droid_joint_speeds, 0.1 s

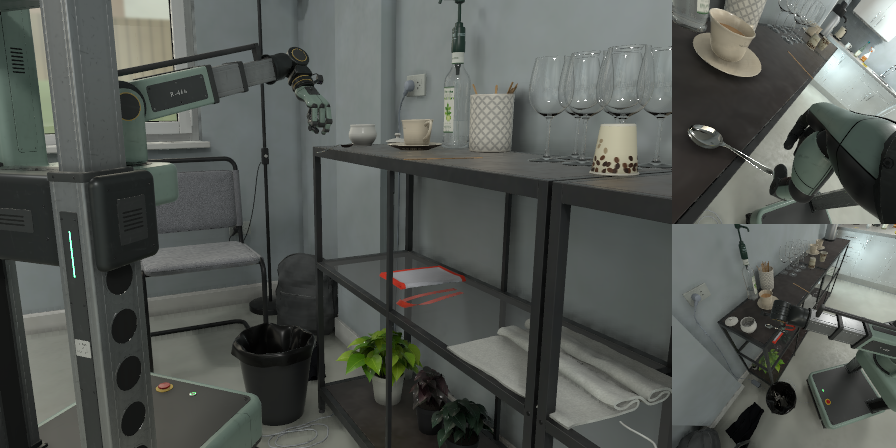R joints 23 103 82 89 -38 -108 92, 512 -312 964, 0 0 -100, -58 -82 0, 14, tips 18 27 109, 17 68 112, 6 43 77, -10 40 66. Torso joints 532. Camera -914 -947 1022, 91 37 -20, 38 -93 -1

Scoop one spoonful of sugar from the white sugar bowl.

[0.00, 0.00, 0.000, 0.000, 0.00, 0.00, 0.00, 0.28, -0.008, -0.158, 0.015, 0.026, 0.126, -0.001, -0.005, 0.297, 0.161, 0.000, 0.000, 0.000, 0.000]
